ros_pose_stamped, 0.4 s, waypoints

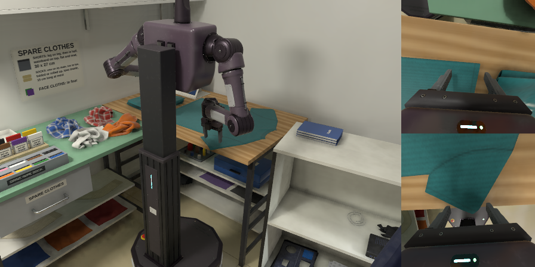R 262 -29 854, 17 1 -98, 3 -100 0, 85. L 354 457 853, 17 0 -98, -3 100 0, 77. Base. Camera -1056 -983 1661, 71 56 -43, 63 -78 2
right_pose: {position: {x: 0.2625, y: -0.0294, z: 0.8537}, orientation: {x: -0.996, y: -0.015, z: -0.087, w: 0.002}}
right_gripper: {position: 0.0845}
left_pose: {position: {x: 0.3540, y: 0.4574, z: 0.8533}, orientation: {x: -0.013, y: 0.996, z: 0.001, w: 0.087}}
left_gripper: {position: 0.0773}
base: {forward: 0.0000, left: 0.0000, turn_left: 0.000}

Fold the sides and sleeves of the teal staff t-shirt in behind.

right_pose: {position: {x: 0.2645, y: -0.0333, z: 0.8172}, orientation: {x: -0.999, y: -0.012, z: -0.042, w: 0.000}}
right_gripper: {position: 0.0453}
left_pose: {position: {x: 0.3568, y: 0.4562, z: 0.8176}, orientation: {x: -0.013, y: 0.999, z: 0.002, w: 0.044}}
left_gripper: {position: 0.0430}
